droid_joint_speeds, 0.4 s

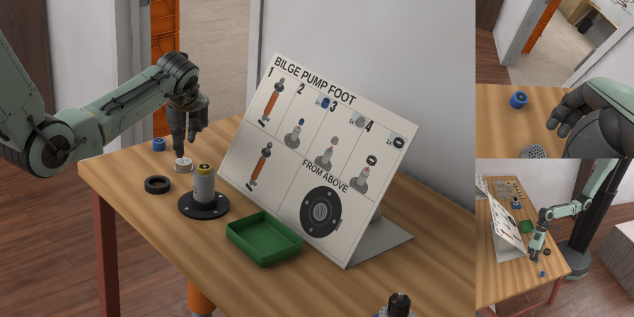R joints 19 18 81 20 -64 -32, 683 -126 69, 4 0 -100, 98 17 4, 46, tips 20 24 149, 31 88 150, 8 89 150, -13 48 80. Torso joints 779. Base. Camera -750 -735 918, 82 28 -50, 33 -94 3

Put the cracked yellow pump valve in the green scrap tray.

[0.19, -0.07, 0.59, 0.05, -0.55, 0.01, 0.67, 0.000, 0.016, -0.002, -0.003, -0.004, 0.000, 0.000, -0.009, -0.002, 0.000, -0.001, -0.003, 0.000, 0.000, 0.000, 0.000]
